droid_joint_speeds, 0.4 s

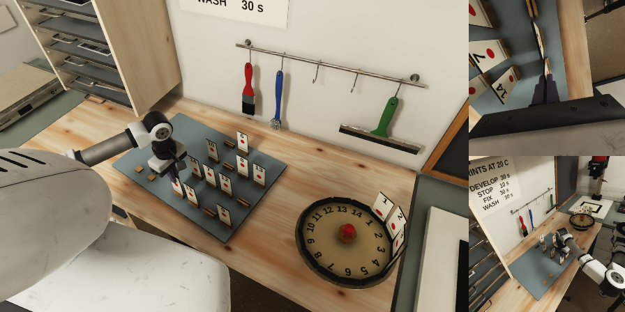R joints -85 98 80 124 78 94 68, 600 144 109, 0 0 -100, -95 31 0, 2. Torso joints 646. Base. Camera 119 -261 844, 63 25 -74, 31 -95 -5

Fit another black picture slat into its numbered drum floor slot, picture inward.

[0.00, 0.02, -0.04, -0.01, -0.04, 0.02, 0.00, 1.00, 0.000, 0.000, 0.000, 0.000]
